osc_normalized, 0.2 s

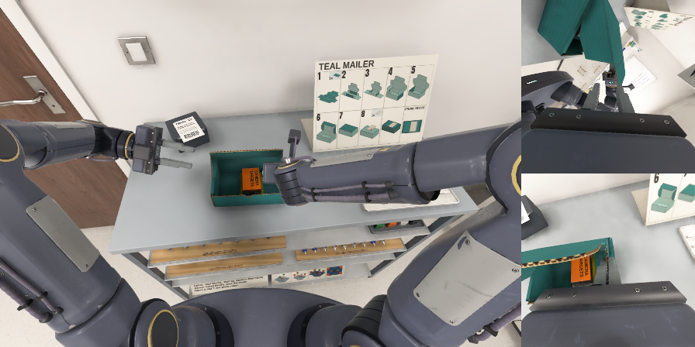R 463 -59 985, 72 3 -69, 1 -100 -4, 2. L 438 181 1057, -5 -97 -25, 59 -23 78, 30. Base. Head 0 52. Camera 47 1 1493, 61 0 -79, 0 -100 0

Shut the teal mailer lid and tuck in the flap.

[0.000, 0.000, 0.000, 0.000, 0.000, 0.000, 1.00, 0.019, -0.041, 0.008, -0.172, 0.130, -0.026, 0.46, 0.000, 0.000, 0.000, 0.000, 0.000]
